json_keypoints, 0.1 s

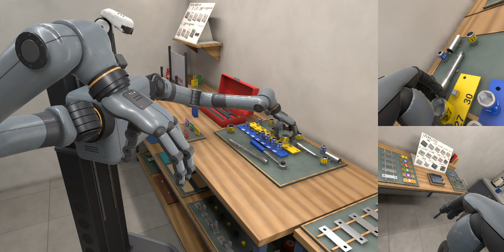R 423 -398 1199, 0 0 -100, 100 0 0, 96, tips 17 -13 122, 29 106 123, 6 107 125, -18 107 121. L 636 474 848, 1 -2 -100, -98 -18 -1, 44, tips 17 -17 123, 26 -77 125, 6 -77 124, -13 -40 66. Base. Camera 621 -750 1453, -33 85 -42, 94 35 -2
{"right": {"points": [423.4, -397.8, 1318.5, 365.0, -397.9, 1198.7, 481.0, -398.3, 1198.3], "thumb": [16.8, -12.7, 121.9], "index": [29.1, 106.0, 123.5], "middle": [5.6, 107.0, 124.6], "ring": [-18.0, 106.8, 121.1]}, "left": {"points": [634.6, 475.8, 967.6, 604.3, 468.2, 847.4, 667.2, 479.5, 847.8], "thumb": [16.8, -16.6, 123.0], "index": [26.3, -76.8, 124.8], "middle": [5.6, -77.3, 124.3], "ring": [-13.1, -40.5, 66.1]}, "base": [0.0, 0.0, 0.000]}

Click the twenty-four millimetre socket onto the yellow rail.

{"right": {"points": [423.2, -398.1, 1318.3, 364.9, -398.1, 1198.5, 480.8, -398.6, 1198.2]}, "left": {"points": [634.2, 479.8, 991.4, 603.9, 472.3, 871.2, 666.8, 483.6, 871.7], "thumb": [17.0, -16.8, 123.1], "index": [25.9, -77.3, 124.8], "middle": [5.6, -77.2, 124.3], "ring": [-13.3, -40.5, 66.6]}}
